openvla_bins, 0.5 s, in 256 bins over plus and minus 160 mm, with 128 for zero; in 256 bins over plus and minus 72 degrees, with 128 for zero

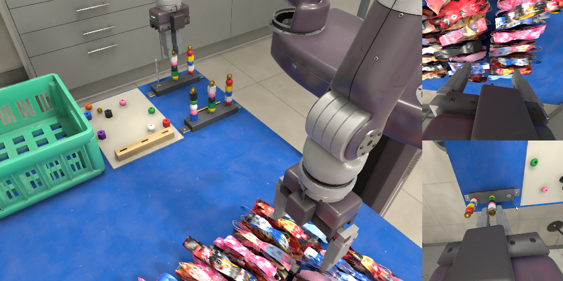R -108 -252 930, 0 74 68, -77 43 -47, 20. L 146 146 517, 0 73 68, -56 -56 61, 94. Base. Camera 566, 0 -73 -68

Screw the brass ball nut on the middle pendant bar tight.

128 127 128 128 118 118 53 128 128 128 128 128 128 255 128 128 128
